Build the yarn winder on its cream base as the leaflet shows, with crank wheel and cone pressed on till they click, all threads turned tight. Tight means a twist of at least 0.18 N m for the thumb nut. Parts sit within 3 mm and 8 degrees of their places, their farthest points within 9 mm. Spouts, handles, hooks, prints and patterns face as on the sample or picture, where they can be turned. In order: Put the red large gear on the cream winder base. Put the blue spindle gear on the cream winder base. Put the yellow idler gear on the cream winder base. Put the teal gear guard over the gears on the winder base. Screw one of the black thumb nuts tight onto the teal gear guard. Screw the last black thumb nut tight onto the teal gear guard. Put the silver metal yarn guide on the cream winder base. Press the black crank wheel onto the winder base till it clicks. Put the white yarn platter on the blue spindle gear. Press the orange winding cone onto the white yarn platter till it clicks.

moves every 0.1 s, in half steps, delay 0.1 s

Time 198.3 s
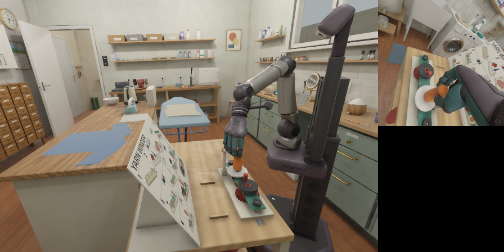C519 R542583406499600499460499408022t514528624i522565626m504566625r487559621l472561609e616509488

Rt502516496
Ri499490497
Rt502516496m500493498
hold
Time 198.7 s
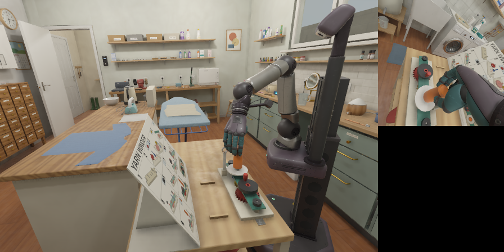C519 R542582406499600499460499408023t514528624i522565626m504566626r487559621l472561609e616509488

hold
R503506501
R503514501
R503516501
hold
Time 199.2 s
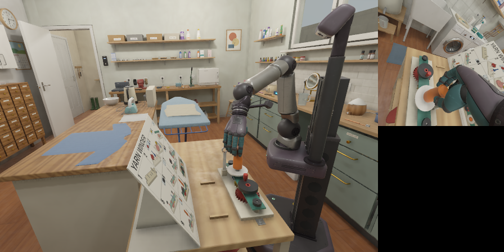C519 R542583406499600499460499408022t514528624i522565626m503566626r487559621l472561609e616509488

hold
Rt502518495
Rt502520494i499489497
Rt503522493i499488496m501492497
Rt502517495i499491497m501494498
R501500502t501506499i500497499m500498499
R501498502t500499500i500501500m500501500r500501500l500501500
R501496502t500497500i500503500m500503500r500504500l500504500
R501494502t500495500i500505500m500505500r500506500l500506500
